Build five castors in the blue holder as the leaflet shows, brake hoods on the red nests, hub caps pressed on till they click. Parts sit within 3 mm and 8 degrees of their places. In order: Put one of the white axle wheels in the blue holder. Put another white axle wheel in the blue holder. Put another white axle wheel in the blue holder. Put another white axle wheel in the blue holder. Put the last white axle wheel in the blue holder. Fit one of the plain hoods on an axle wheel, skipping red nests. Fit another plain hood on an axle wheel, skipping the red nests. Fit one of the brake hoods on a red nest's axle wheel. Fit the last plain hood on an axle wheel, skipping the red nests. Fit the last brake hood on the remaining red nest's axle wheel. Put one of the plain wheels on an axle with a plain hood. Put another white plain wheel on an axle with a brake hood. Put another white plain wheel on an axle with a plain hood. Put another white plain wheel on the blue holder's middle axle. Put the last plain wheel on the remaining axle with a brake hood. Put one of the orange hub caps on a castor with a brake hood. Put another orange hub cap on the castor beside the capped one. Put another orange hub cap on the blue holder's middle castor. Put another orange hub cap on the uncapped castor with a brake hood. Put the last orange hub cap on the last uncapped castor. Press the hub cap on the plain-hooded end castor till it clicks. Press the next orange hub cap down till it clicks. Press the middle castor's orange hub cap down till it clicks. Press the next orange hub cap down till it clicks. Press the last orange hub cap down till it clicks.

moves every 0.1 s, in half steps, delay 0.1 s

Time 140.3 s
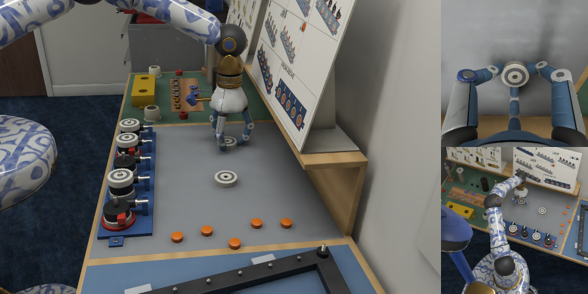C529 R507614468500600500540500592044t500471646i527515646m475515646e432520469

R479472487
R455470473
R434470460
R417468452
R411468447
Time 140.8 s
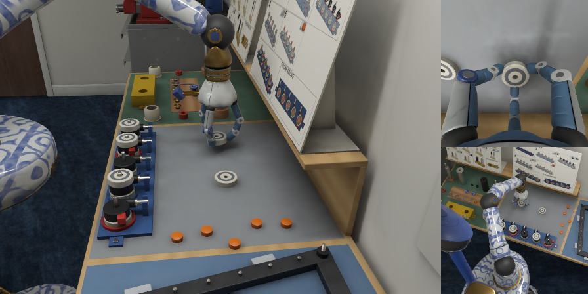C529 R496607462501600500540499592043t500471646i527515646m475515646e422506469

R407466445
R410466445
R407466445e439432467
R408466446
R408468446
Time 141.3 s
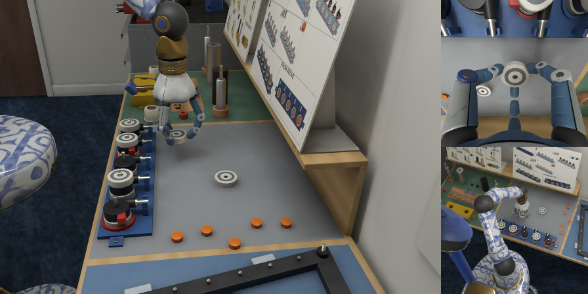C529 R472598447501600501540499592043t500471646i527515646m475515646e405487461

R412478446
R416492448498500501500
R431502455
R451510468
R473510482
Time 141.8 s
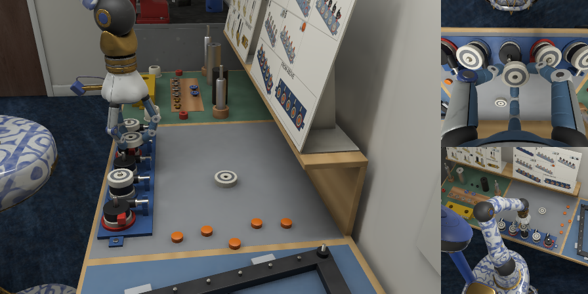C529 R451595434501600501539499592043t500471646i527515646m475515646e393477450

R490504492
R498500497
hold
hold
R503506501
